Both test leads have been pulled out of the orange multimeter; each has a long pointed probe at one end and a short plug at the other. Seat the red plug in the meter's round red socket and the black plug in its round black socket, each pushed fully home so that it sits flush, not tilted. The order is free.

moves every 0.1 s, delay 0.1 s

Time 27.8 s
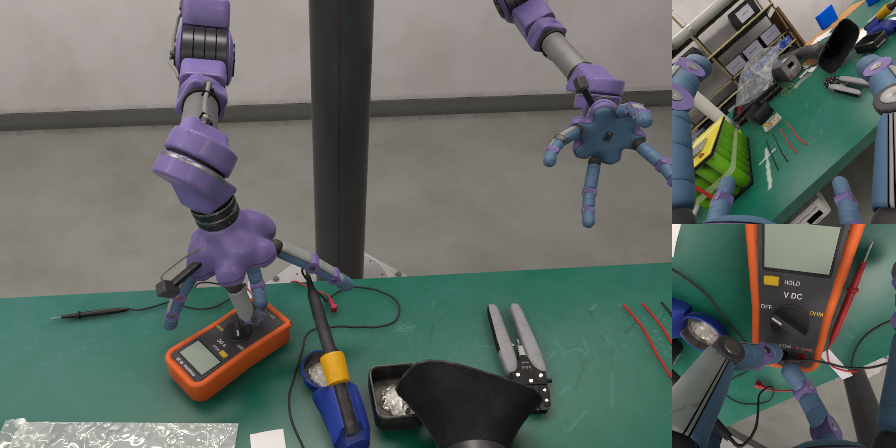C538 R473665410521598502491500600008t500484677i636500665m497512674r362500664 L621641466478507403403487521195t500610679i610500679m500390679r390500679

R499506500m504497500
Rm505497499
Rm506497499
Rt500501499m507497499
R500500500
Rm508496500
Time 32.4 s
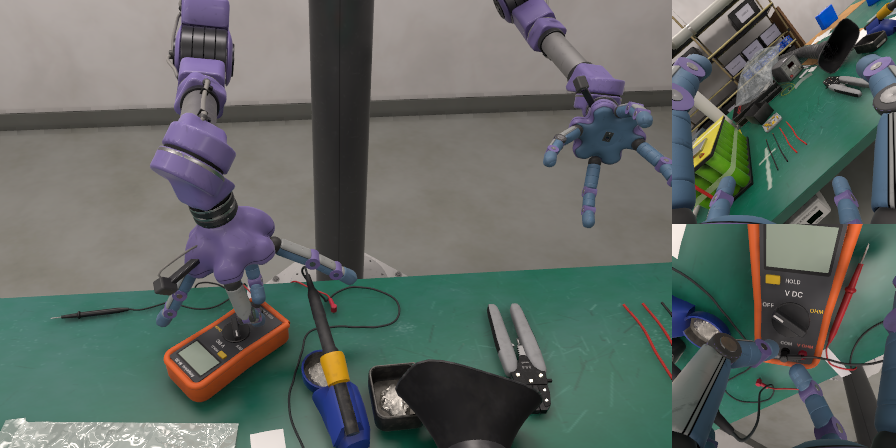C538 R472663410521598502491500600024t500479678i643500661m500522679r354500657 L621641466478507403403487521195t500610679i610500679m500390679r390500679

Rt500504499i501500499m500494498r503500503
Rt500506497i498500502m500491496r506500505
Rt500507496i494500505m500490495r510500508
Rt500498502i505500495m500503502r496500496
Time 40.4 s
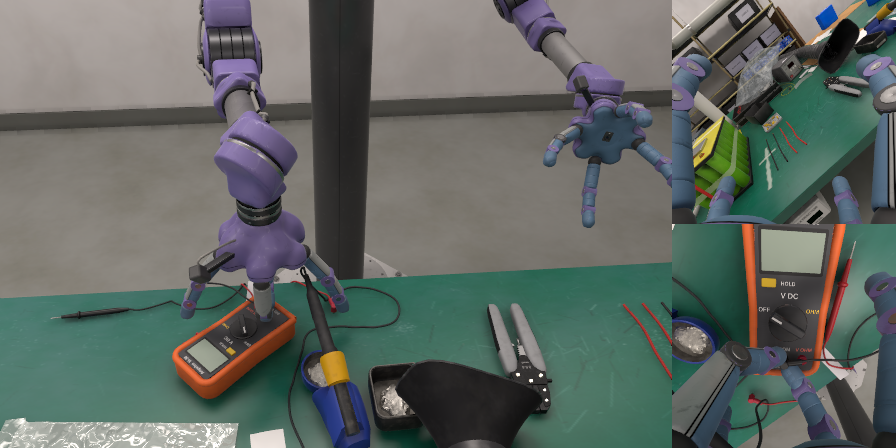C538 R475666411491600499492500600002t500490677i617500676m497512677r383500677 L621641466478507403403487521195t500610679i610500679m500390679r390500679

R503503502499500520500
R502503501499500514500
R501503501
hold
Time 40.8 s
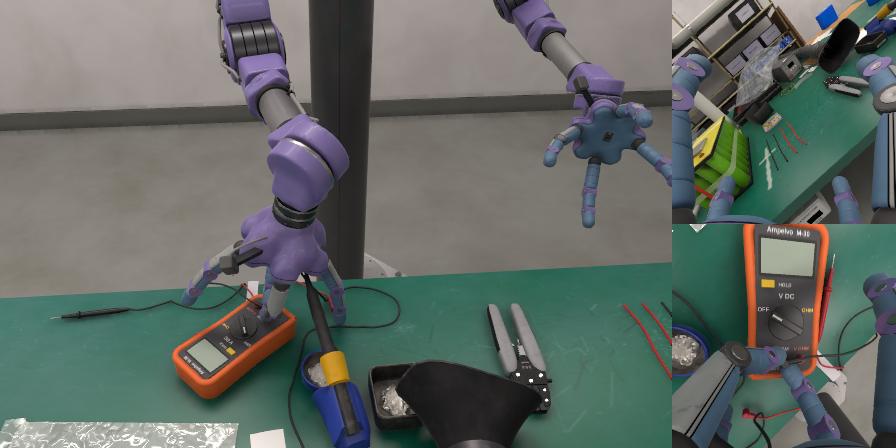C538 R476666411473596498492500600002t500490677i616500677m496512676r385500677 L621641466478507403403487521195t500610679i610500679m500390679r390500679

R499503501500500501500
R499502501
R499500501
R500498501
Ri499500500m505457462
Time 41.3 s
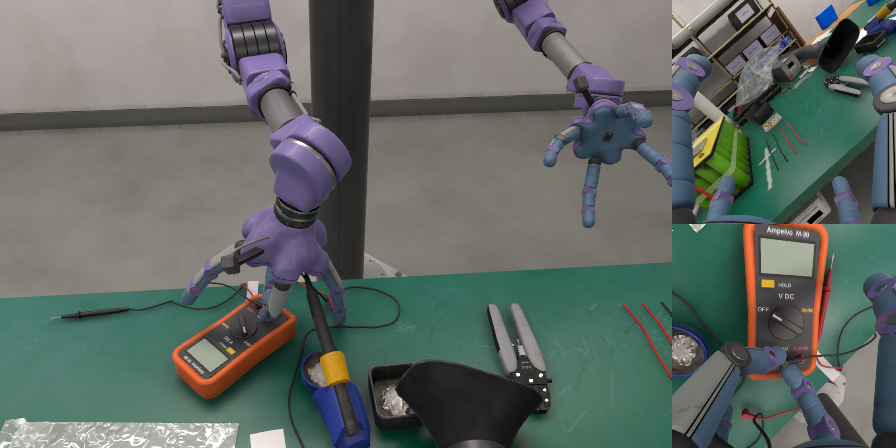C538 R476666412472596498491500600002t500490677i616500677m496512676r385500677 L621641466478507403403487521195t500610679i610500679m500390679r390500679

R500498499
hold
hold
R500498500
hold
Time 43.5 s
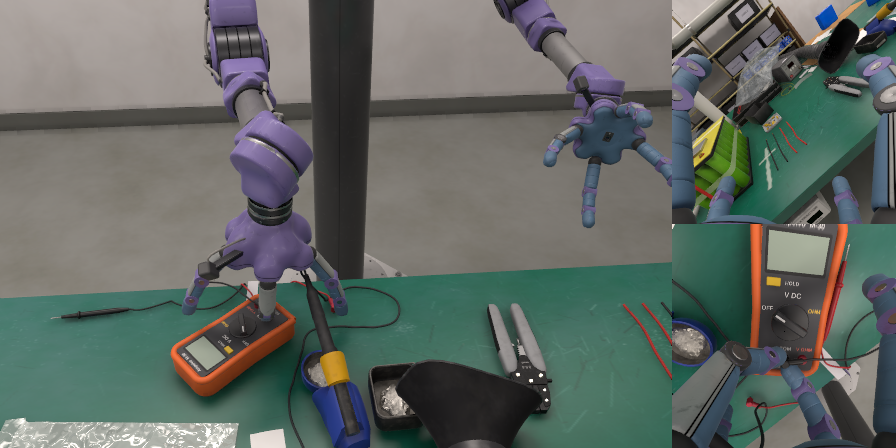C538 R475666411496600499491501600002t500490677i615500677m496512677r385500677 L621641466478507403403487521195t500610679i610500679m500390679r390500679

R499509503501500497500
R499511503t499531475m506457462
hold
Rt500531476m504456461
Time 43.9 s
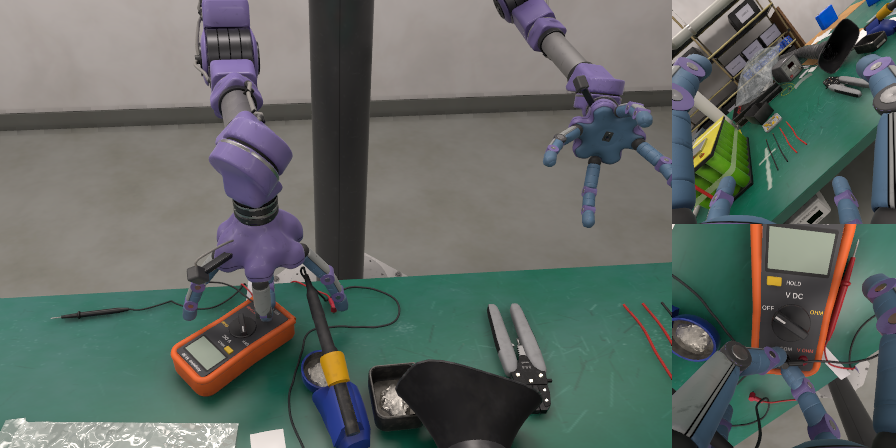C538 R475666411500600499491501600002t500490676i615500677m496512676r385500677 L621641466478507403403487521195t500610679i610500679m500390679r390500679

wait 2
R499514504501500496500
R498517505502500493500
R498519506502500494500
R499521507502500498500
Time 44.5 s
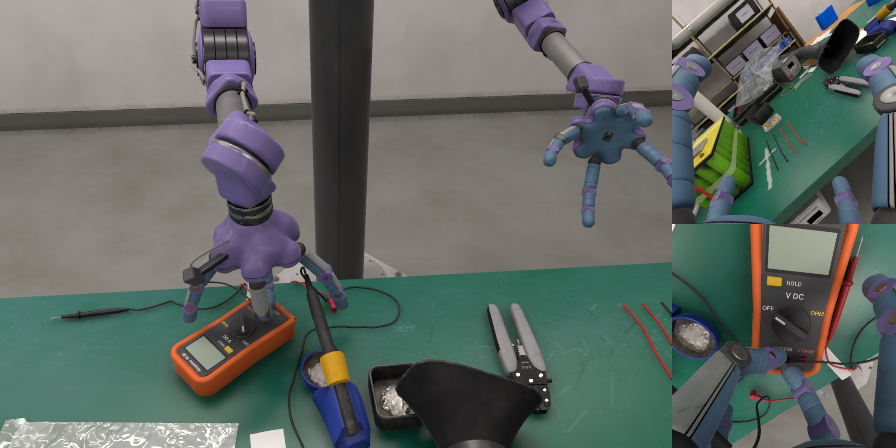C538 R475666411506600499491501600002t500491676i615500677m496512676r385500677 L621641466478507403403487521195t500610679i610500679m500390679r390500679

R500522507501500504500
R501522507501500509500
R501522506502501512500
R501521506502501512500
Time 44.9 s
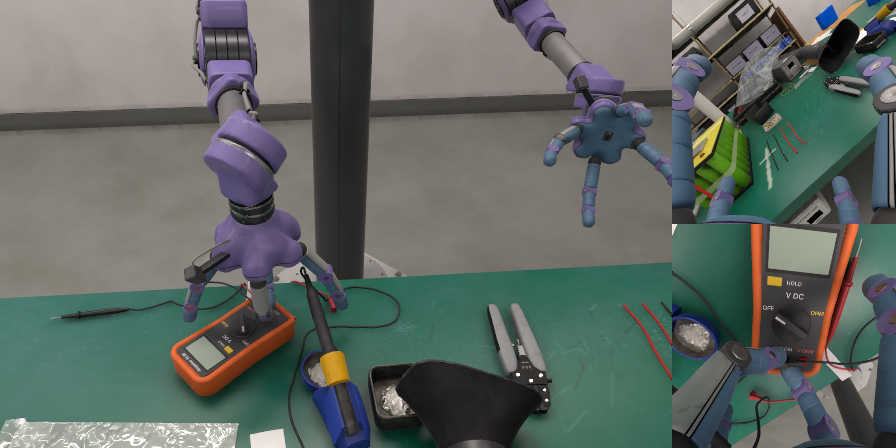C538 R475666411498600498491502600001t500491676i615500677m496511676r385500677 L621641467478507403403487521195t500610679i610500679m500390679r390500679

R500521507501500511500
R500521507501500510500
R499521507501500507500
hold
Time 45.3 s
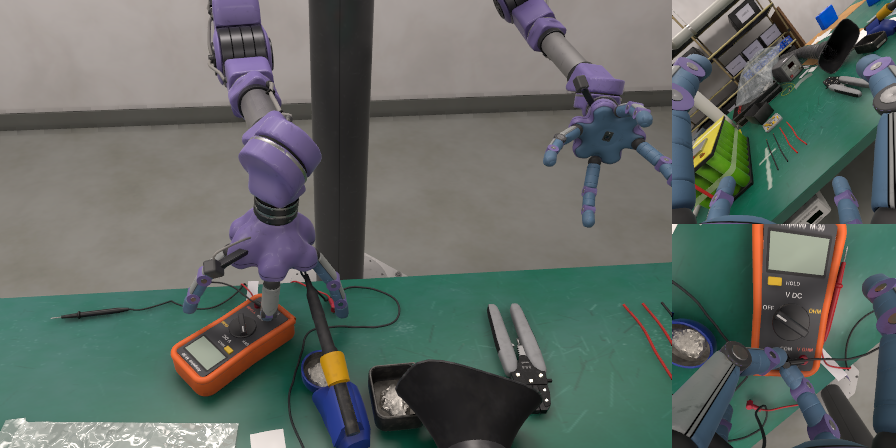C538 R476666411484599498491501600000t500491676i615500677m496511676r385500677 L621641466478507403403487521195t500610679i610500679m500390679r390500679

hold
R499509504501500501500
R500499501500500500500
R500497501
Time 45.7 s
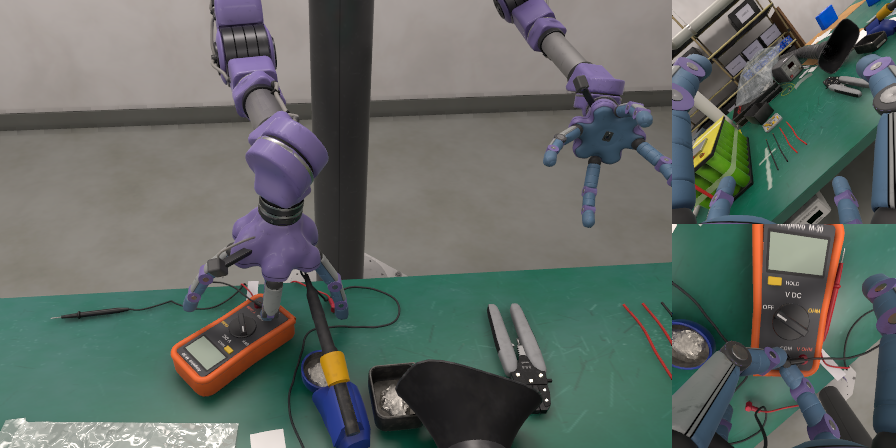C538 R476666411484599498491501600000t500491676i615500677m496510676r385500677 L621641466478507403403487521195t500610679i610500679m500390679r390500679

hold
Rt500528477
Rt500525481m505460466
Rt500528478m505457461
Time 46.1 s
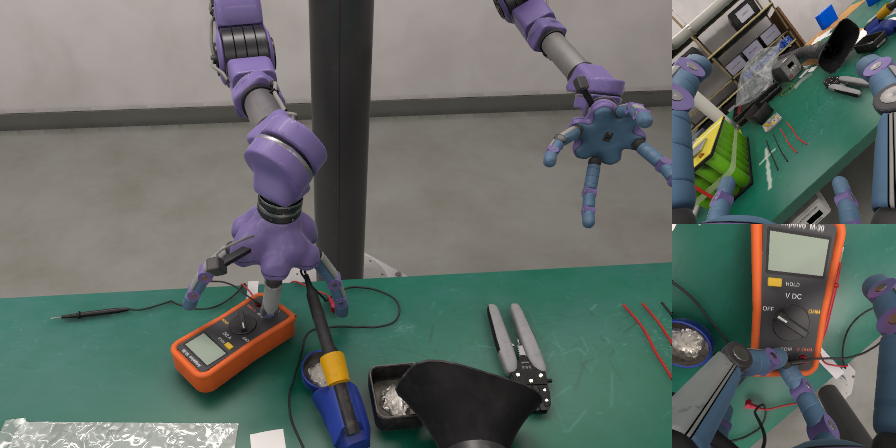C538 R476665412484599498491500600000t500492676i615500677m495511677r385500677 L621641466478507403403487521195t500610679i610500679m500390679r390500679

hold
hold
hold
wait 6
R499502500500500496500t500526480m505459463
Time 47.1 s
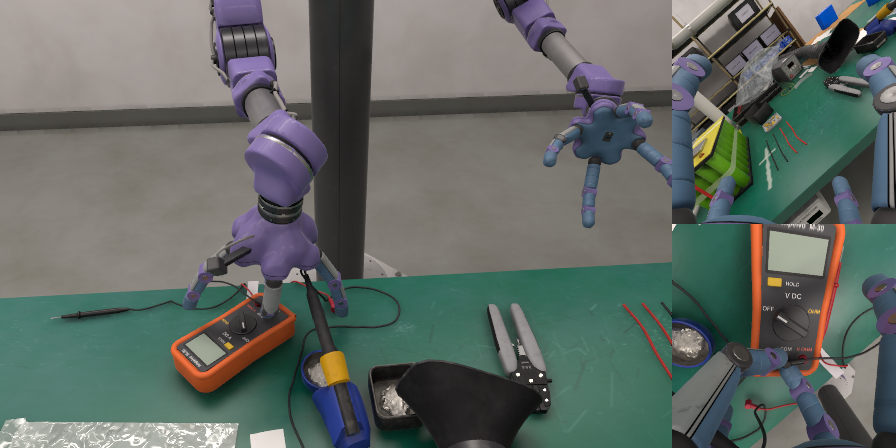C538 R476665412484599498491500600000t500492676i615500677m496511677r385500677 L621641466478507403403487521195t500610679i610500679m500390679r390500679

R498504500501500492500t499521485i496500502m505465471r504500502
R497506500501500490500t500516489i493500503m505471479r507500503
R497507502500500490500t500511493i497500502m504480487r503500502
R497505502500500493500t500504497i502500499m501493496r498500499
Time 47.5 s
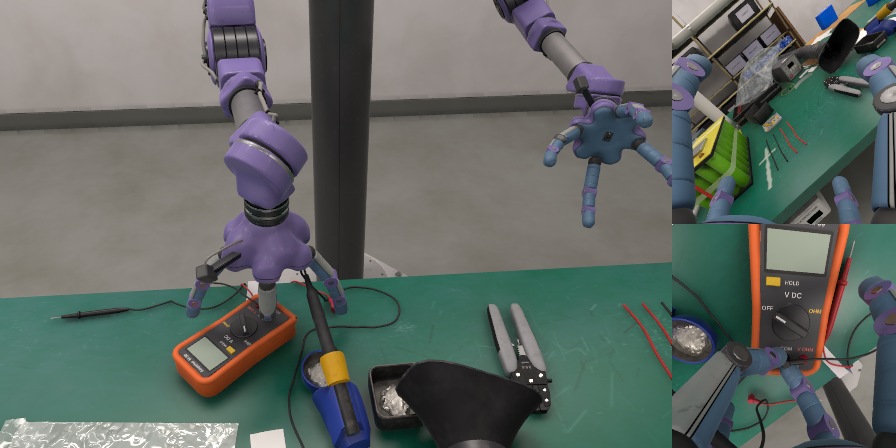C538 R476666412497600500491500600000t500490677i611500679m497510676r389500679 L621641466478507403403487521195t500610679i610500679m500390679r390500679

R498504501t500500499i505500498m499502500r495500498
R499501501t500498499m499504500
R499498500500501500500t500501499i502500499m500502500r498500499
R500495500500502500500t500499500m501502500
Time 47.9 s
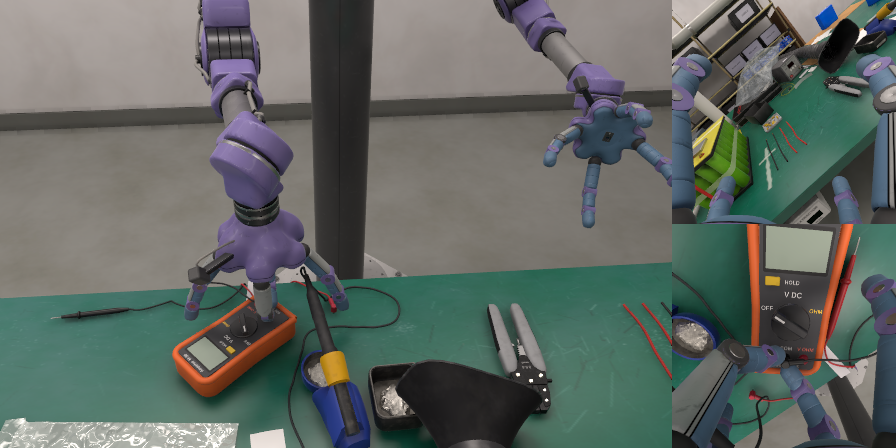C538 R476666412500600500492500600006t500488677i615500677m495514677r385500677 L621641466478507403403487521195t500610679i610500679m500390679r390500679

R500493499500504500500t500491501i509500496m502509501r491500496
R500492499500505500500t500487501i519500490m504512501r481500490
R499492500500504500500i520500489m504509502r480500489
R500495500500502500500t500496501i516500489r484500489
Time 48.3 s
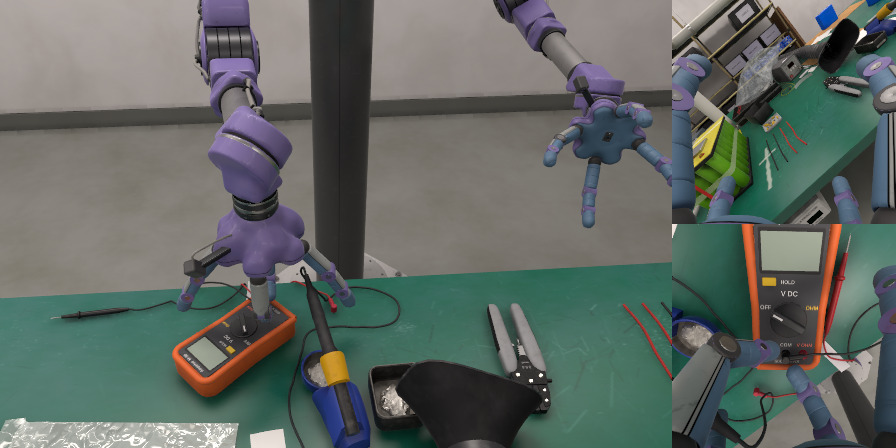C538 R476663412500600500498500600028t500476678i632500669m499524678r368500669 L621641466478507403403487521195t500610679i610500679m500390679r390500679

R500499500500501500500i511500491m501501501r489500491
Rt500500501i509500493r491500493
Rr494500495
Rt500501500i504500497m500499500r496500497
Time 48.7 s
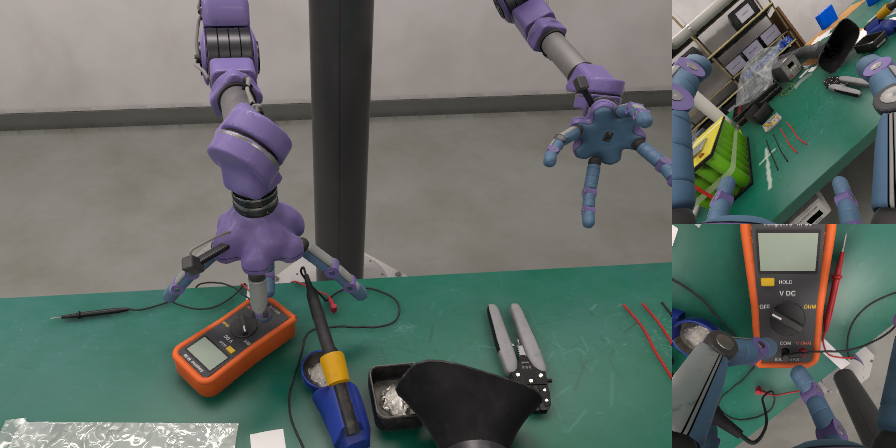C538 R476662412500600500498500600030t500475679i644500659m500525679r356500659 L621641466478507403403487521195t500610679i610500679m500390679r390500679

R499503502t500508496i499500501m500487494r501500501
R498505503t500504500i501500499m500495500r499500499
R498506502t500501501m500499501
R499506501t500506497i499500500m500491495r502500502
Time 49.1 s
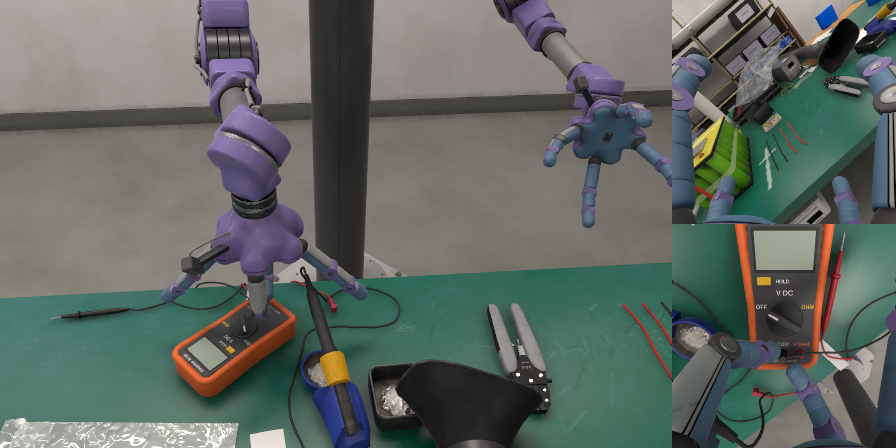C538 R475664412500600500498500600020t500480678i644500659m500519678r355500658 L621641466478507403403487521195t500610679i610500679m500390679r390500679

Rt500501501i502500498m500500501r499500499
R500502500t500509495i501500499m500487493r502500502
R500501500t500518489i499500500m500474483r504500504
R500501500t500520487i495500504m500471479r508500506
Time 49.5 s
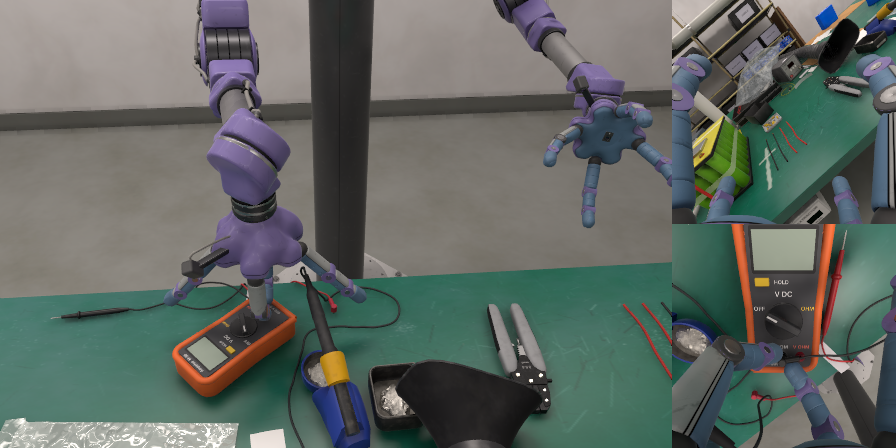C538 R475665412500600500498500600007t500486675i641500662m499512675r357500660 L621641466478507403403487521195t500610679i610500679m500390679r390500679

Rt500522484i494500505m501469475r509500507
R500502500t500525481i495500503m501466471r508500506
R500506501t500526480i496500503m502464469r508500505
R500509502t500525481i496500502r508500505
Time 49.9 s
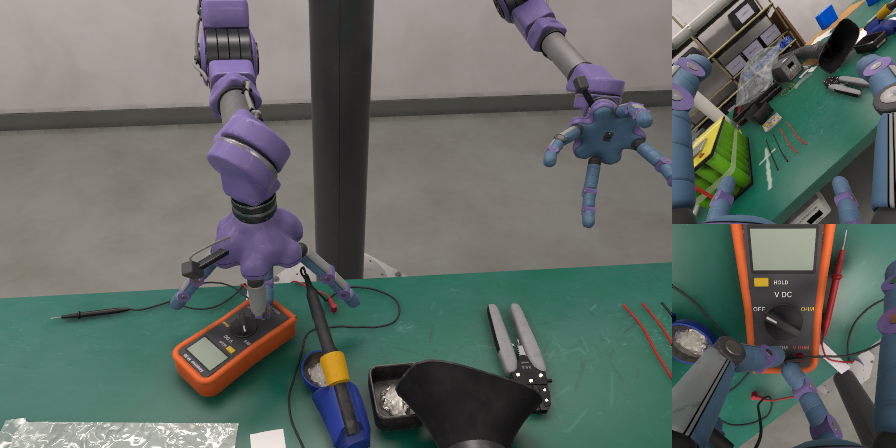C538 R475666412500600500499500600003t500488674i632500669m499510673r367500668 L621641466478507403403487521195t500610679i610500679m500390679r390500679

R500511503i494500503r508500505
R500511503i496500502m502465470r508500505
R500511503i493500504m502464470r507500504
Ri492500504
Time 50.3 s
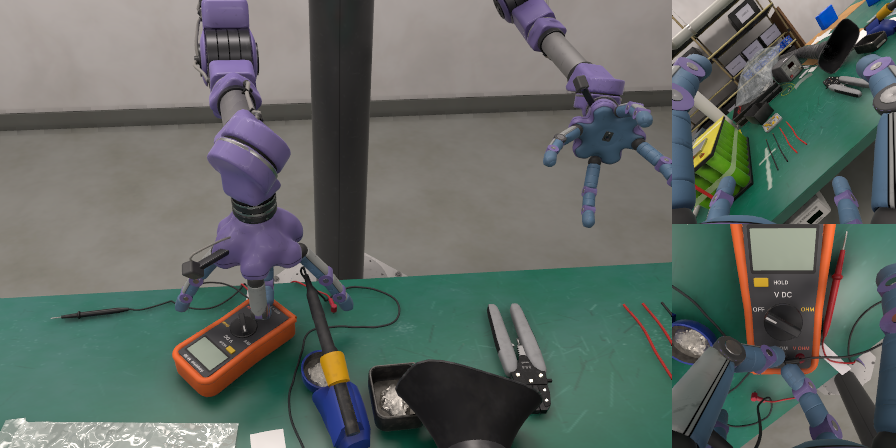C538 R475666412500600499499501600003t500488674i625500673m498510673r378500675 L621641466478507403403487521195t500610679i610500679m500390679r390500679

hold
hold
R500513503i496500502r502500501
R499514504
R499514504
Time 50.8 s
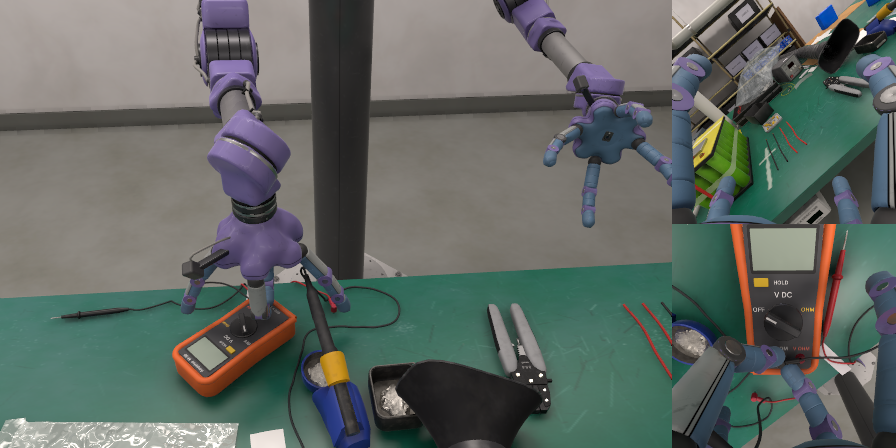C538 R475666412500600499499501600003t500488674i617500677m498510673r381500676 L621641466478507403403487521195t500610679i610500679m500390679r390500679

hold
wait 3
R500507502
R500501500501499500500
R501500499501494500500
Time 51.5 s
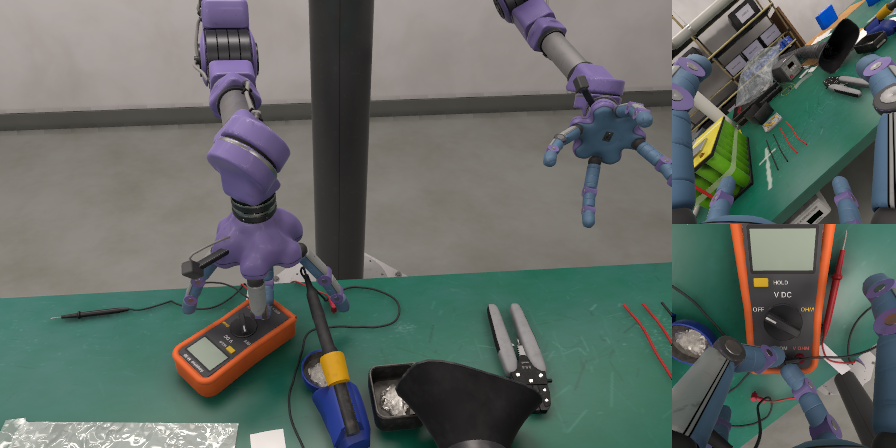C538 R475666412500600500498500600003t500488674i616500677m498510673r381500676 L621641466478507403403487521195t500610679i610500679m500390679r390500679

R501500499500488500500
R501501499500484500500
R501501498500482500500
R502501498500481500500
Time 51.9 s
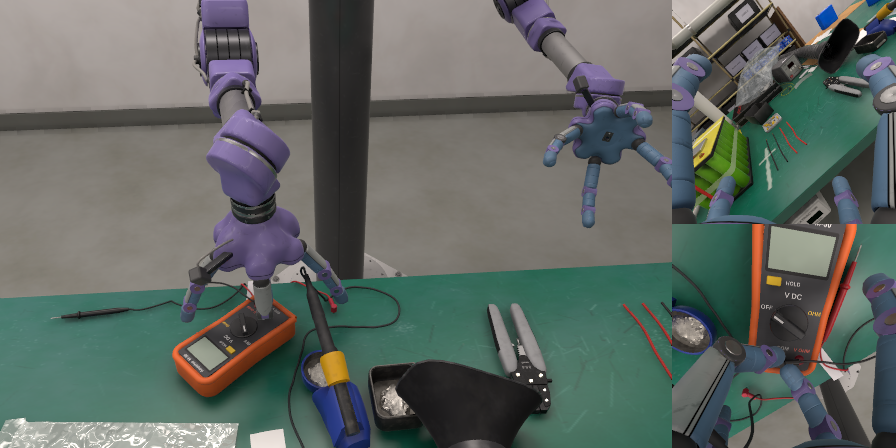C538 R475666412500600500477500597003t500488674i616500677m496510673r381500676 L621641466478507403403487521195t500610679i610500679m500390679r390500679

R502501498500481500500m505464468r501500500
R502501498500481500500
R503501498499481499500m508464468r501500500
R502501499499483499500m509464469r502500501
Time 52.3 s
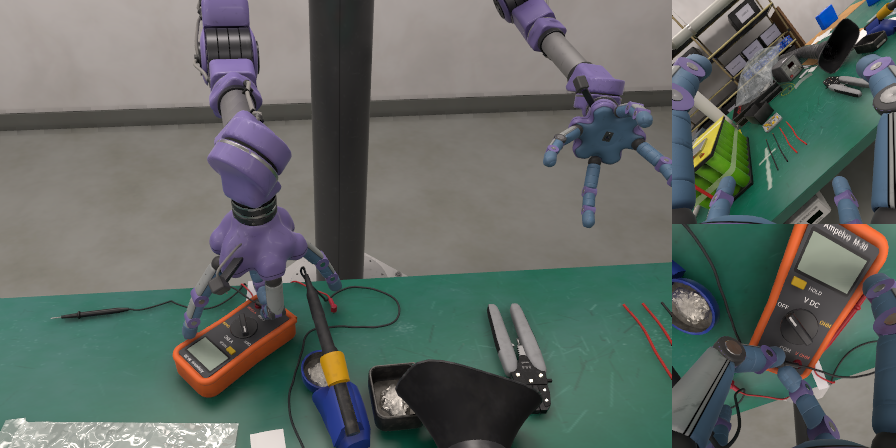C538 R475666411500600500452500588002t500488674i616500677m492509672r382500676 L621641466478507403403487521195t500610679i610500679m500390679r390500679

R502501499500487500500m511465470
R502501500500493500500t499525481m513467472
R502501500
hold
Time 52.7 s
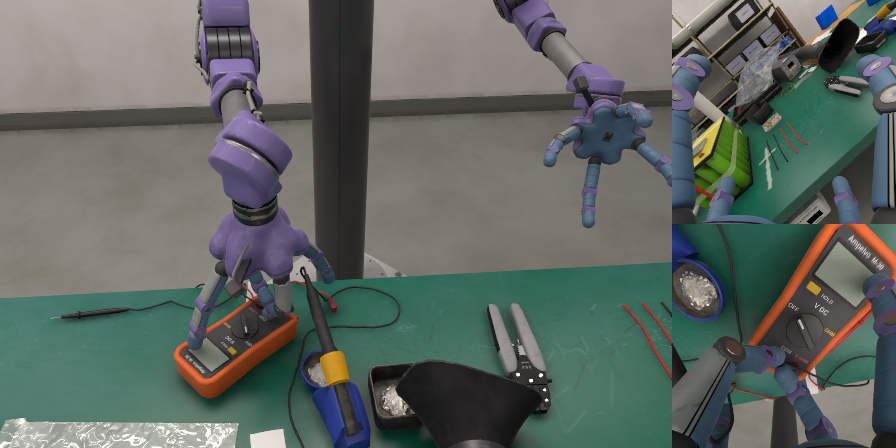C538 R475666411499600500442499581000t500488674i616500677m490507671r384500677 L621641466478507403403487521195t500610679i610500679m500390679r390500679

Rt499525481m516468473
Rt498525481
R502501500500507499500t498525481
R502502500500515499500t498526480m517468472
R502502500499518500500t498526480
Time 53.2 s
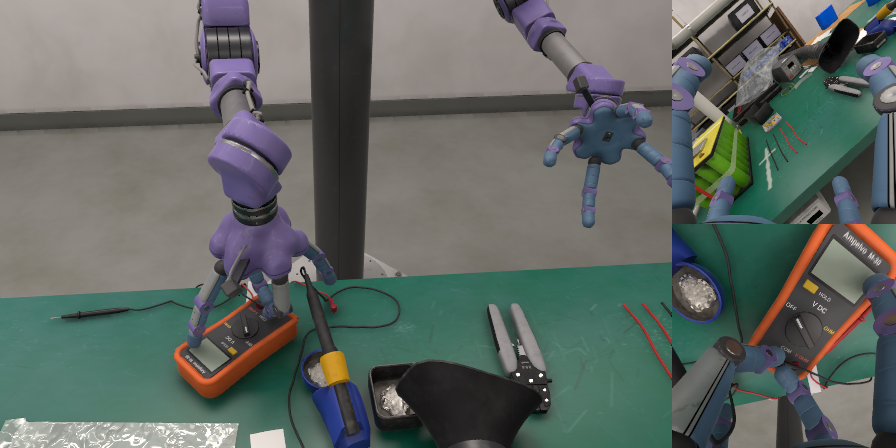C538 R475665412500600501451499587000t500488674i616500677m491508671r384500677 L621641466478507403403487521195t500610679i610500679m500390679r390500679

R502503500499519500500t498526480
R501505500500519499500t497526480m516468473
R500506500501518497500t497526480
R498507500502513491500t497526480m515468473
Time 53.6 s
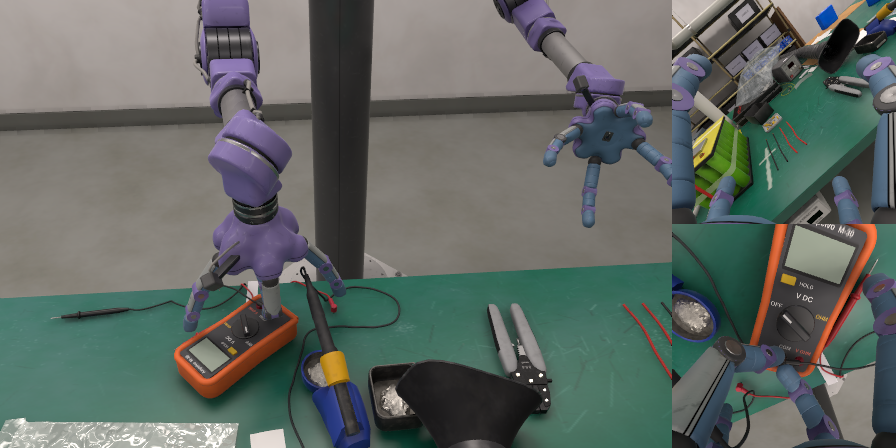C538 R476665412502600501475500597001t500487675i616500677m494508672r384500677 L621641466478507403403487521195t500610679i610500679m500390679r390500679

R497507500503506486500t497527480
R497504499502500489500t497527480
R499502498501496496500t497527479m514468473
R499502498500490499500t497527479
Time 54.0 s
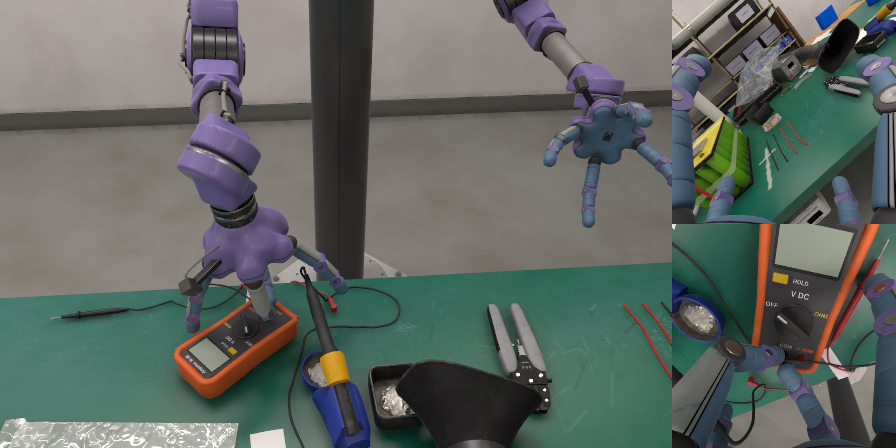C538 R476665412515599503477500597001t500487675i616500677m495508672r384500677 L621641466478507403403487521195t500610679i610500679m500390679r390500679

R499502498500485500500t496527479
R499502498500482500500t497527479m515468473
R500502498500481500500t496527479
R501502499500480500500t496527478
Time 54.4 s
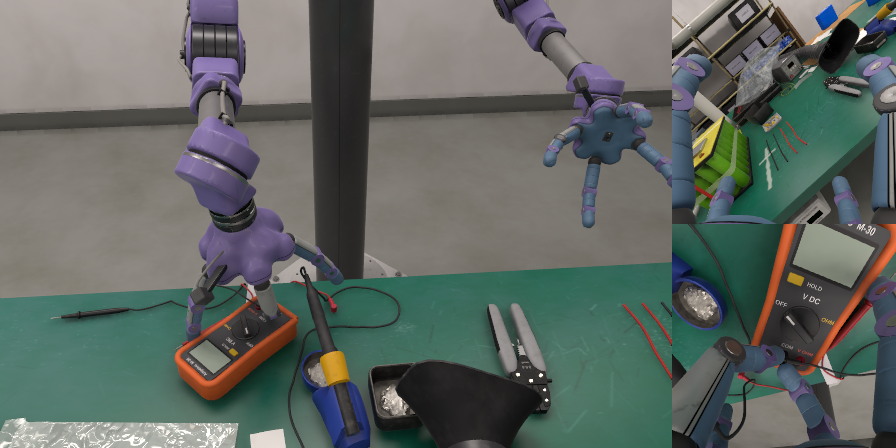C538 R475665411514599507458500591001t500487675i616504677m495508672r384500677 L621641466478507403403487521195t500610679i610500679m500390679r390500679

R501502499500480500500t496527478
R500502500499482500500t496527478
R499502500499485500500t496527478m516469474
R499502500500491500500t496528478
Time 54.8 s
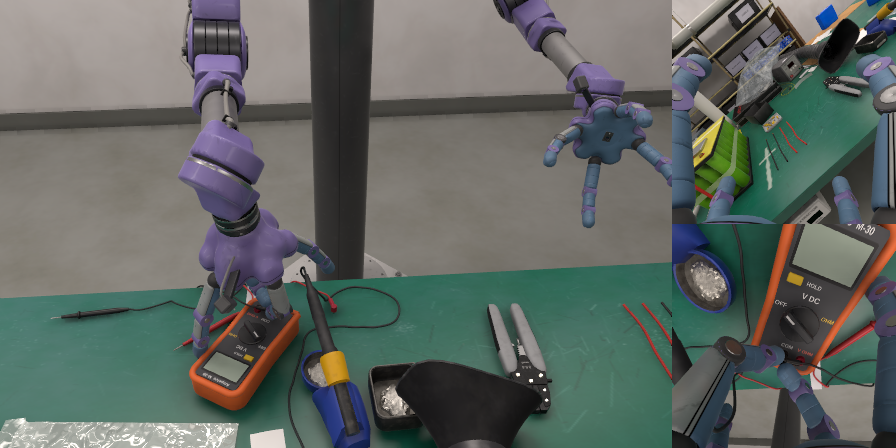C538 R476665411512599510435500576001t500487675i616503677m495507672r384500677 L621641466478507403403487521195t500610679i610500679m500390679r390500679

R499502500500496500500t496528478
Rt496528478
Rt496528478m517469474
R500502500t496526479m518471476
R501501498499502501500t496525481m518473478
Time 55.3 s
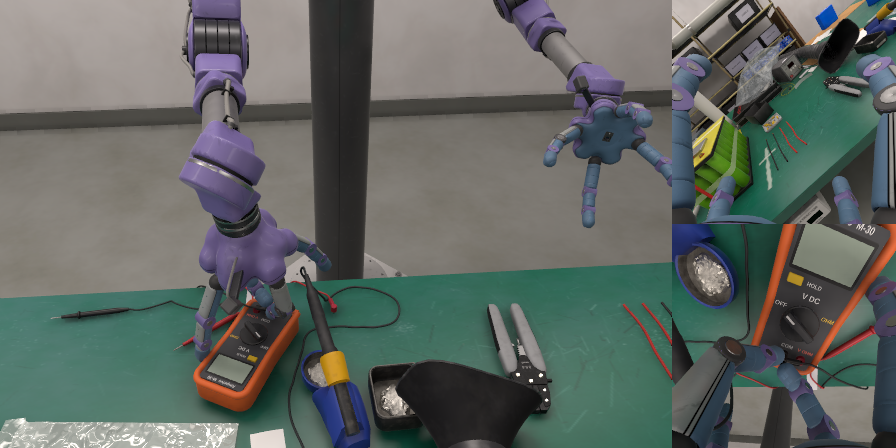C538 R476665411512599511434500575001t500487675i616504677m495508672r384500677 L621641466478507403403487521195t500610679i610500679m500390679r390500679

R503500497499506501500t497519487i499497500m511478484
R502498498498511501500t499506496i500501500m504492496
R501497499497515502500t500498500m499500499
R499496501498518504500t500493502m498502499
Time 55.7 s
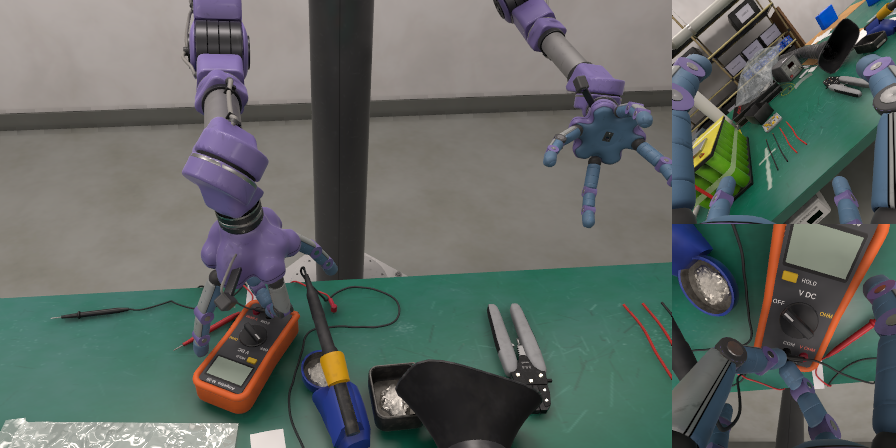C538 R476664410511599507446500584000t500489673i616503677m497508673r384500677 L621641466478507403403487521195t500610679i610500679m500390679r390500679

R498495502498519504500t500493502m498503499
R498495502498519504500t500495502i507499497m500506502r493500496
R498497502498518505500t500495502i517498491m503510504r483500491
R498498502499518505500t500495502i517498490m504510505r480500488
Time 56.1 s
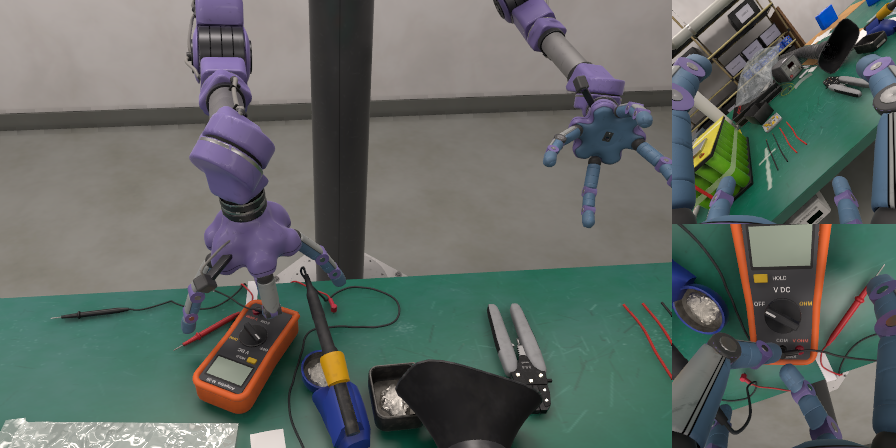C538 R475662411507600502468500595011t500482676i620503675m495513673r380500675 L621641466478507403403487521195t500610679i610500679m500390679r390500679

R498500502500518504500t500499503i522498484m504506505r478500484
R498500501500517503500t500505498i513498490m502494498r488500490
R499500501500514503500t500502501i510499492m501499502r491500492
R499501501500511502500t500503501m500498502
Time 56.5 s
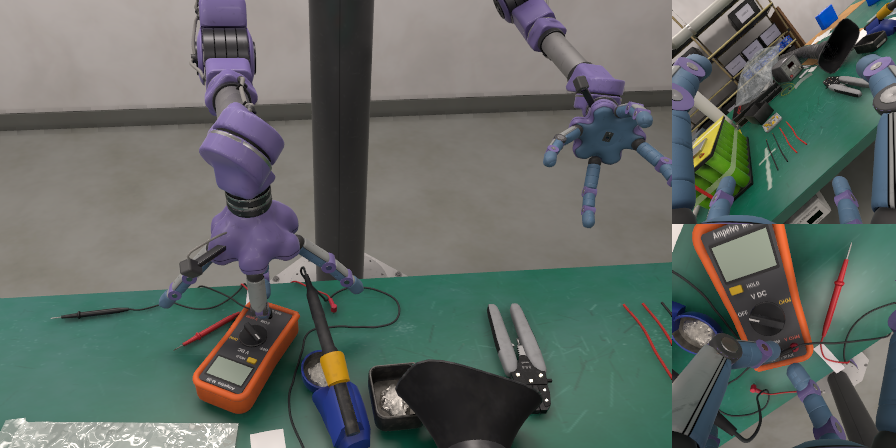C538 R474662412501600500496500600014t500482677i644500660m500516676r357500659 L621641466478507403403487521195t500610679i610500679m500390679r390500679

R499501501500508501500t500501502r497500498
Rt500503498m500494497r499500500
R500500500500501500500t500515491i497500502m500477486r504500504
Rt500505498i499500500m500492496r502500502
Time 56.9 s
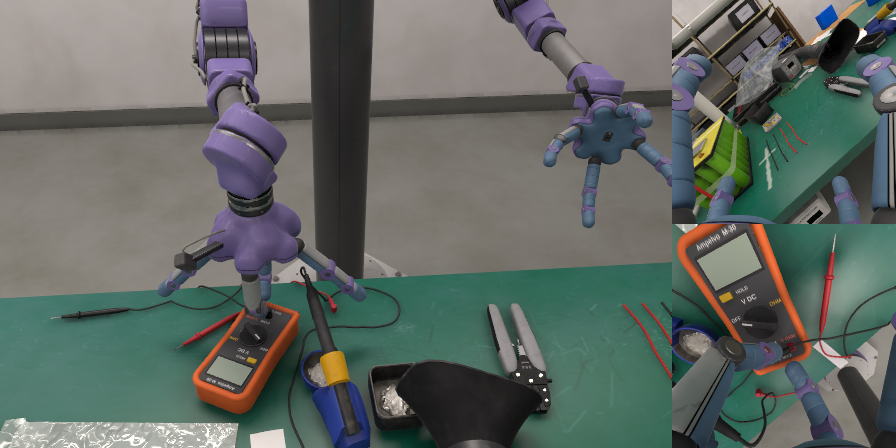C538 R474662412500600500504500600002t500488675i645500659m500509674r354500658 L621641466478507403403487521195t500610679i610500679m500390679r390500679

Rt500510495i496500504m500486491r503500503
Rt500503498i492500506m500495497r508500506
Rt500497502i492500506m500503502r509500507
Rt500495503i492500506m500507504r508500506
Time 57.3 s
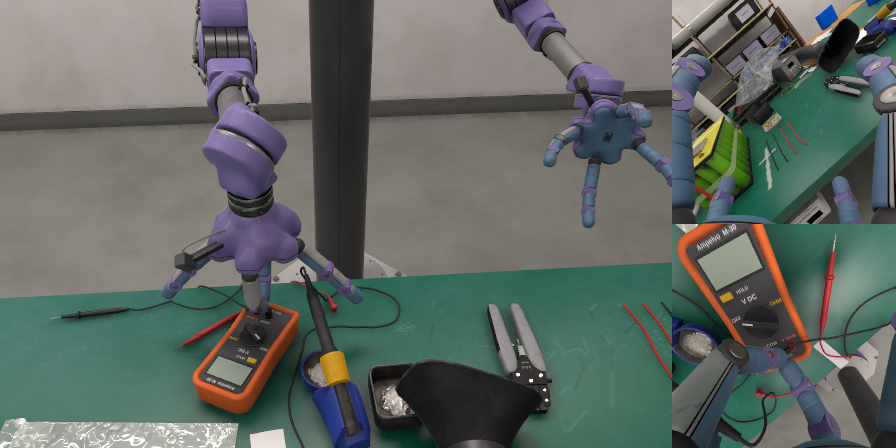C538 R474662412500600500504500600000t500490675i637500665m500507673r362500665 L621641466478507403403487521195t500610679i610500679m500390679r390500679

Ri492500505r508500506
Rt500495503i510500492m500508504r490500492
R500500499m500505503
R500500497t500498501i511500492r490500492
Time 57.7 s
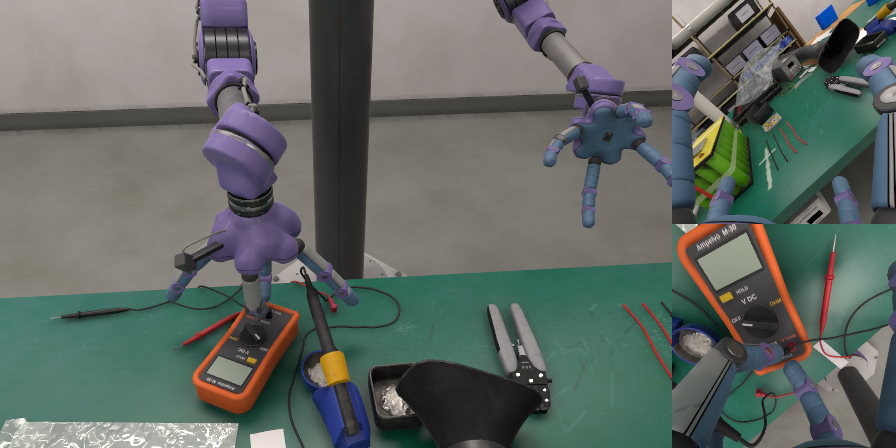C538 R474662412500600500504500600012t500484679i641500661m500515678r358500661 L621641466478507403403487521195t500610679i610500679m500390679r390500679

Ri505500496r496500496
hold
Rr498500498
Rr496500496
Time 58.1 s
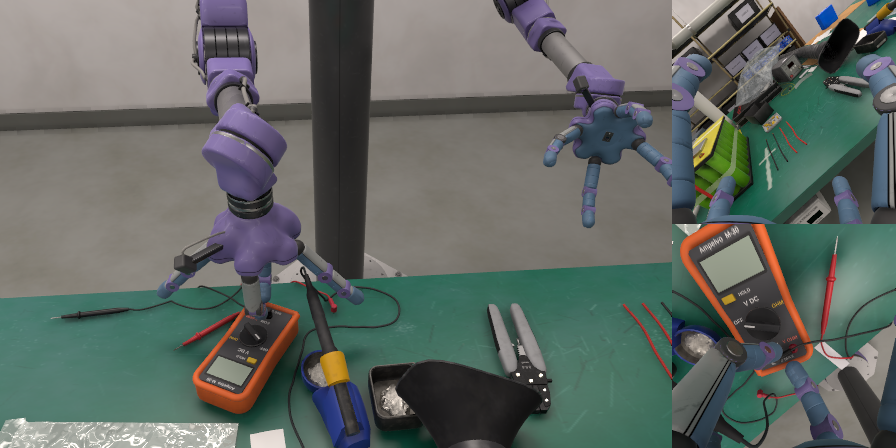C538 R474662411500600500504500600013t500484679i646500657m500516679r357500660 L621641466478507403403487521195t500610679i610500679m500390679r390500679

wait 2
R500504500r497500497
R500508499
R500508499r497500497
R500505500
R500505501r497500497
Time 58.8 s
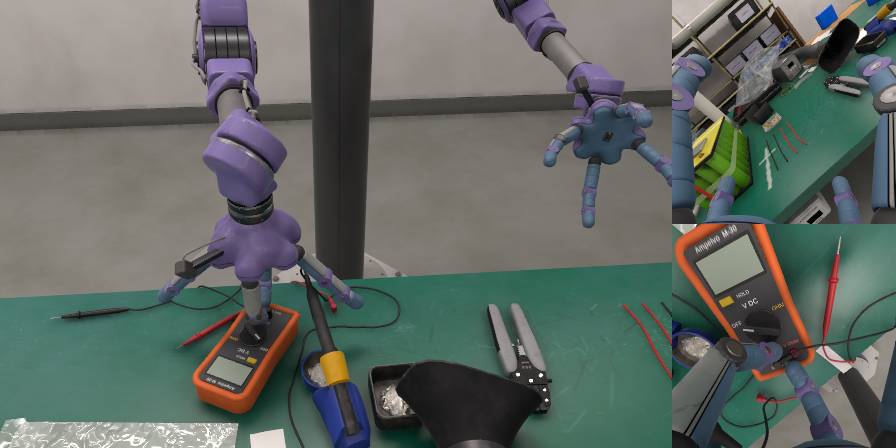C538 R474665411500600500504500600013t500484679i646500657m500516679r358500661 L621641466478507403403487521195t500610679i610500679m500390679r390500679

R500506501
R500505501r497500497
Rt500504500m500495500r495500496
hold
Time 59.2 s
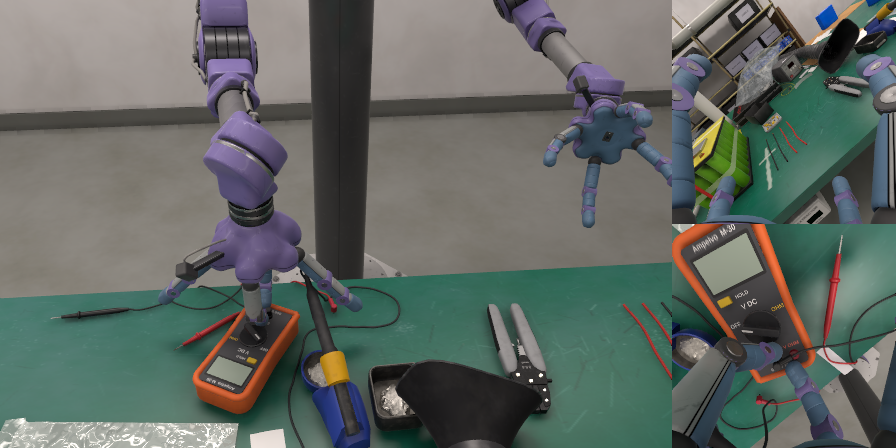C538 R474666411500600500504500600012t500484679i646500657m500516679r359500662 L621641466478507403403487521195t500610679i610500679m500390679r390500679

Rt500505500m500495500
Rt500500499m500494500
Rt500500499m500493499
Rm500492498
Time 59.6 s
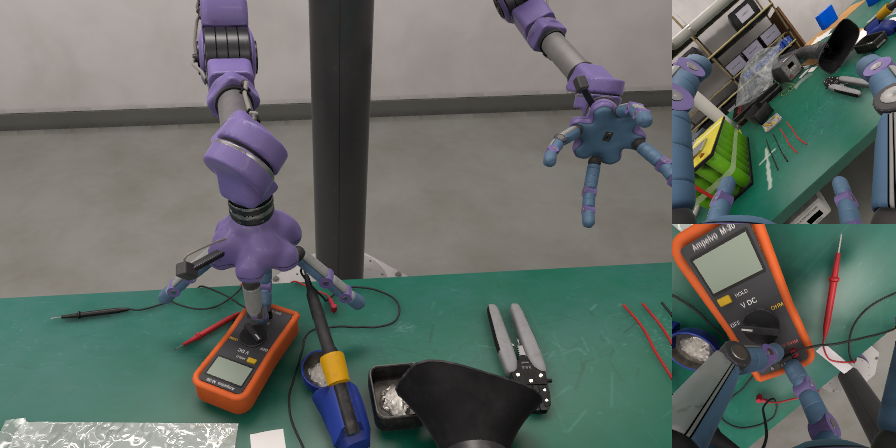C538 R474665411500600501504499600009t500485679i646500657m500513681r356500659 L621641466478507403403487521195t500610679i610500679m500390679r390500679

R499507500t500508496i499500501m500488493r499500499
Rt500522487i494500505m500469478r502500502
Rt500532477i493500506m500458462r506500505
R500508501t500533474i492500506m500455457r508500507
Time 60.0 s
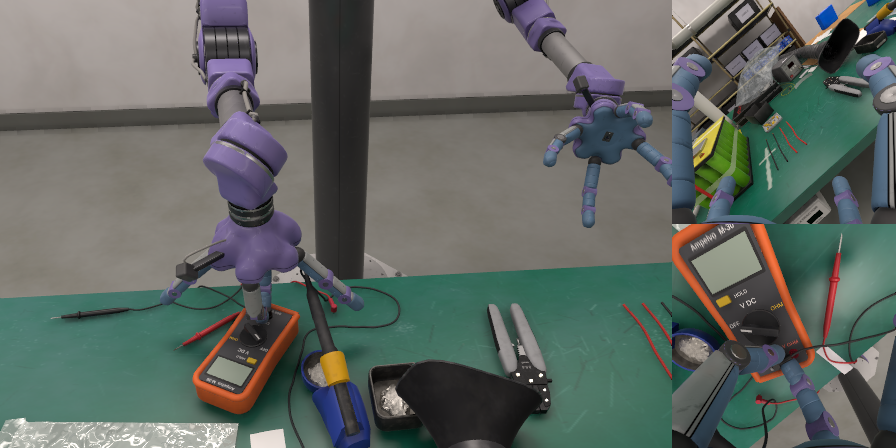C538 R474666411500600500504500600001t500488678i643500660m500509678r358500661 L621641466478507403403487521195t500610679i610500679m500390679r390500679

R500510501i492500506r509500507
R500510502t500532475i492500506m501456458r507500505
Ri492500505r505500504
Ri492500505
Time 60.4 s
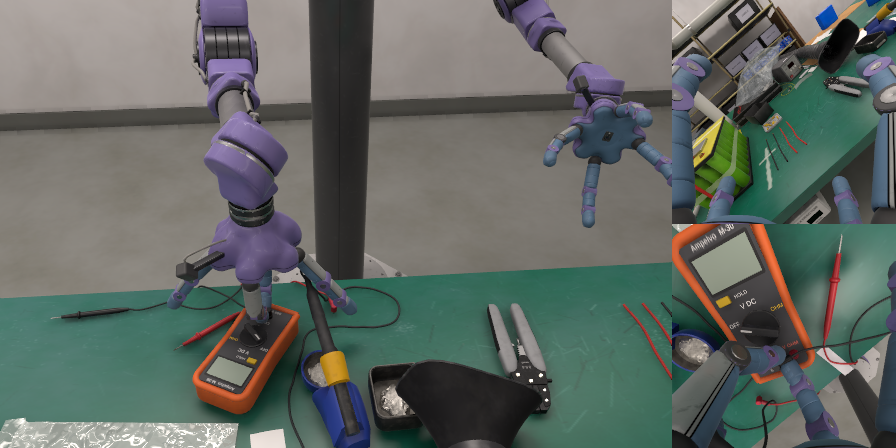C538 R474666411500600500504500600000t500489677i632500668m499508678r368500669 L621641466478507403403487521195t500610679i610500679m500390679r390500679

Ri492500505r502500501
R500511502i492500505r501500501
R499515503i491500505
R499520504
